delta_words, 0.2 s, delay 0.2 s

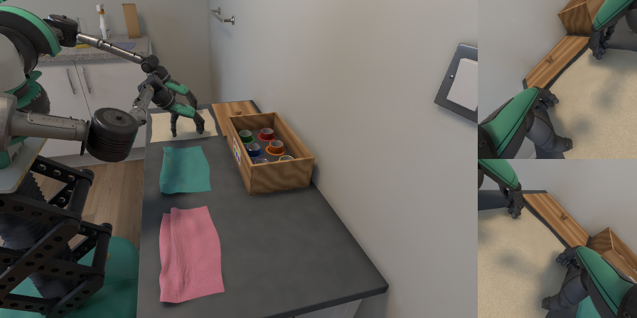R -189 512 930, 1 100 0, 90 -1 43, 77, tips 15 0 125, 21 93 126, 4 93 125, -13 93 122, -27 92 108. L -237 511 1113, 2 100 2, -100 2 -4, 77, tips 15 -1 124, 21 -93 126, 4 -92 126, -13 -93 122, -28 -94 107. Base. Camera 1312, 1 56 83, 100 -2 0

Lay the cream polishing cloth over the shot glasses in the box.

R left 1 down 7 close 1t500500500i500499500m500499500r500500500l500503499 L down 8 tipaway 0 close 1t500500500i500501500m500500500r500500500l500500500 B500500500
